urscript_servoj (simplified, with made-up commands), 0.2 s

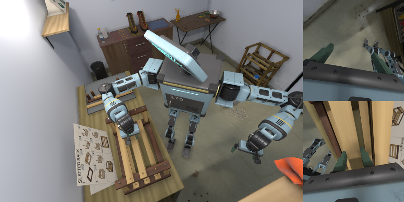R joints 103 50 -83 111 90 -96 19, 445 -240 240, 0 0 -100, 66 -75 0, 38. L joints 116 101 -116 134 -103 80 -145, 261 435 135, 0 0 -100, 0 -100 0, 110. Torso joints 483. Base. Camera 728 93 1084, -56 -31 -77, -38 92 -9
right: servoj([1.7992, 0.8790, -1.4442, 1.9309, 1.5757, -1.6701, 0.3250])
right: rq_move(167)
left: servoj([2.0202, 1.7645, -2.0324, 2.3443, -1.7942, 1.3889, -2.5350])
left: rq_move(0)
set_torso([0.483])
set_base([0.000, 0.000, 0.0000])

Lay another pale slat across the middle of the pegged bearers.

right: servoj([1.7793, 0.8765, -1.4525, 1.9236, 1.5573, -1.6527, 0.3197])
right: rq_move(191)
left: servoj([2.0211, 1.7589, -2.0319, 2.3408, -1.7918, 1.3891, -2.5333])
set_base([0.000, 0.000, -0.0001])
